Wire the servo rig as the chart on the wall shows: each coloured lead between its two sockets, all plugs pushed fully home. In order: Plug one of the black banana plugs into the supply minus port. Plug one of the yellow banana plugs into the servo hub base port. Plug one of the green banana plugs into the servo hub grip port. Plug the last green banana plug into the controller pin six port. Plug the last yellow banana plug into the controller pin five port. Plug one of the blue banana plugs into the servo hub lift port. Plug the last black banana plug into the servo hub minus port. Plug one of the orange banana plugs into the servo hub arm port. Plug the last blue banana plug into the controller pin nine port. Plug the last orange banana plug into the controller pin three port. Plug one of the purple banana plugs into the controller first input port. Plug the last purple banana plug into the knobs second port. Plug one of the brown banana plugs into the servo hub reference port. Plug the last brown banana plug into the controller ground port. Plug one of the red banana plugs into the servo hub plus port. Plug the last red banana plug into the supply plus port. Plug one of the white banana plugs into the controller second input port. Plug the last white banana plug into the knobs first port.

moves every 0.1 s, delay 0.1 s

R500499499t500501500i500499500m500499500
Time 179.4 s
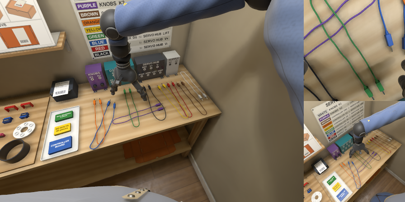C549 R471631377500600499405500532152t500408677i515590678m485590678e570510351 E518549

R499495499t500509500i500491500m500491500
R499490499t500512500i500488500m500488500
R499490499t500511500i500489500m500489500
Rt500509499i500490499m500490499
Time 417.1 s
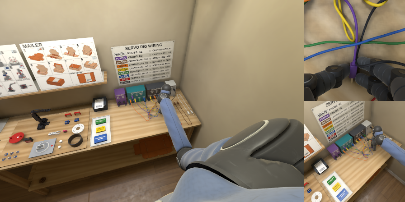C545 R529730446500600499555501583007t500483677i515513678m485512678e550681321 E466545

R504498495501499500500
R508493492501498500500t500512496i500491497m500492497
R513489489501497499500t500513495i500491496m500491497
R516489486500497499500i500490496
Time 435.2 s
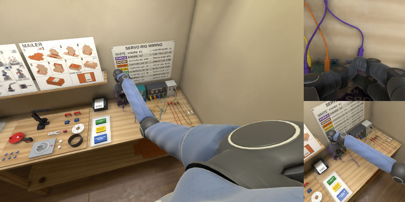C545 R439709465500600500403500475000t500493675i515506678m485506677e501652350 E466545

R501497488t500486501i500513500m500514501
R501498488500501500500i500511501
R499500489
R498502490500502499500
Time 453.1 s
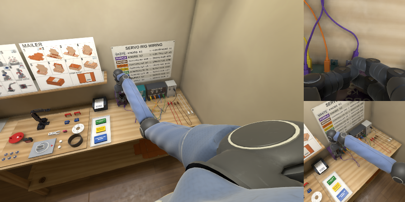C545 R439709464500600500403500475000t500496674i515505676m485505676e501652350 E466545

Rt500497501i500502501m500503501
Rm500502501
hold
R500498498i500501500
R501498493t500496500i500504500m500503500
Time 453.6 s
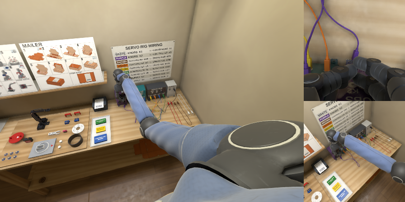C545 R439709465499600500403500475000t500493675i515507677m485508677e501652351 E466545

R502498488t500489501i500510501m500508501
R502499487t500486501i500513501m500512501
R502501487
R501502489m500506500
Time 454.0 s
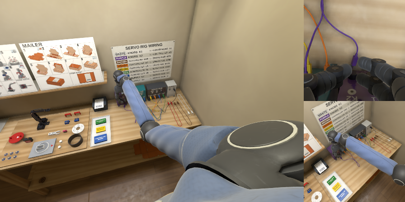C545 R440710460499600500403499475012t500482676i515517678m485516678e502655347 E466545

R500505490i500502500
R500505491
R500505492
R500503494
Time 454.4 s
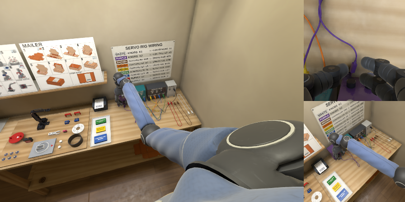C545 R440712457499600500403499475019t500479676i515520678m485520678e502658344 E466545

R500500497
hold
hold
R498511498500503500500
R496524497500505500500
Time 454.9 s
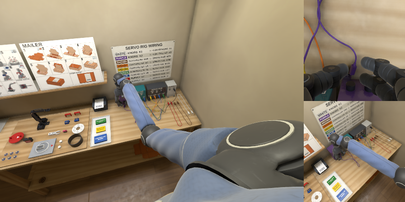C545 R440713456499600500403499475019t500479676i515520678m485520678e503659343 E466545

R497529498
R499527499
R501523498
R501517498
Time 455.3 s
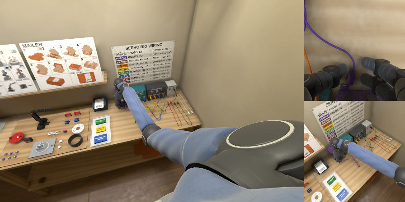C545 R439725456500600500402500479019t500479676i515520678m485520678e504659343 E466545

R500508499
hold
Rt500504501i500495500m500495500
hold
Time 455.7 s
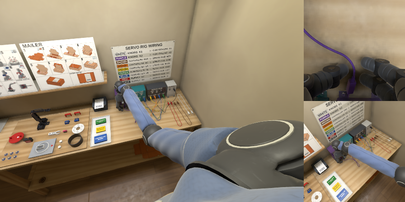C545 R439730456500600500402500479019t500479676i515520678m485520678e505659344 E466545

Rt500504500i500495500m500495500
Rt500506500i500495500m500495500
R499501498500500500500t500506500i500495500m500495500
Ri500495500m500495500
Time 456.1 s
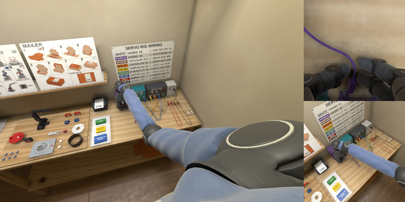C545 R439730456500600500402500479010t500482677i515515678m485515678e505659344 E466545

Rt500506500i500495500m500494500
Rt500506500i500495500m500495500
Rt500506500i500495500m500494500
Rt500507499i500494499m500499499
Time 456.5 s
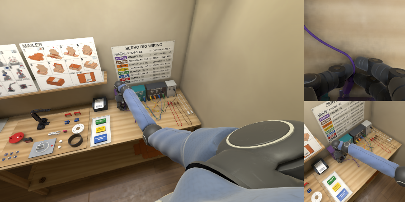C545 R439730456500600500402500479000t500487677i515509678m485509679e505659344 E466545

Rt500508499i500494499
Rt500506497i500496498m500496498
Rt500508496i500494497m500492497
Rt500511495i500492496m500489497
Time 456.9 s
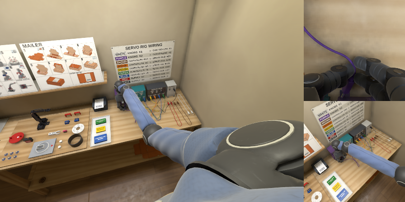C545 R439730456500600500402500479000t500489678i515508679m485510679e505659344 E466545

R501500494m500490497
R503498490i500492497
R506498487
R507498485
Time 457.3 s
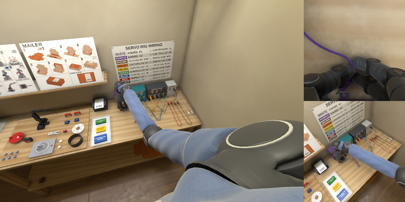C545 R440730454500600500402500479000t500490677i515507678m485507679e506661342 E466545

R508498485
R507498485
R507499485
R506499487
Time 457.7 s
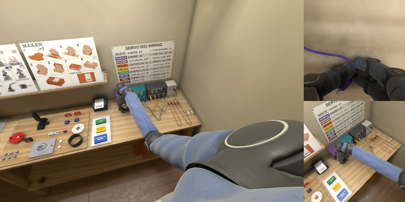C545 R443730448500600500402500479000t500490677i515507679m485507679e508666336 E466545

R504499491t500507496i500495497m500494497
R501498495t500499498i500504499m500503499
Rt500491499i500511499m500511499
Rt500489500i500513500m500513500
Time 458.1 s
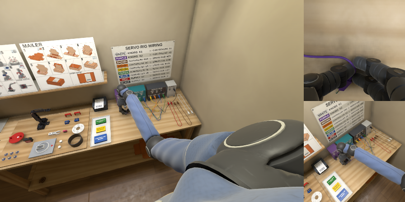C545 R445730445500600500402500479000t500489677i515507678m485507678e509669332 E466545

Rt500490500i500512500m500512500
Rt500495500i500506500m500506500
Rt500499500i500502500m500502500
hold
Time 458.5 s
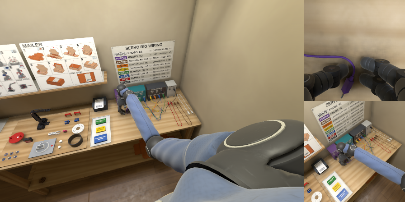C545 R445730445500600500402500479019t500479676i515520677m485520678e509669332 E466545

Rm500499500
hold
R500497499
R500494499
R500492499
R500491499
R500492499
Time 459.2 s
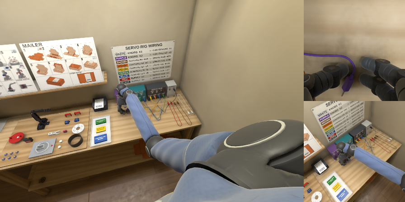C545 R445728445500600500402500479019t500479677i515520678m485520678e509669332 E466545

hold
hold
R500499501500504500500t500499500i500501500m500502500
R500498504500507500500
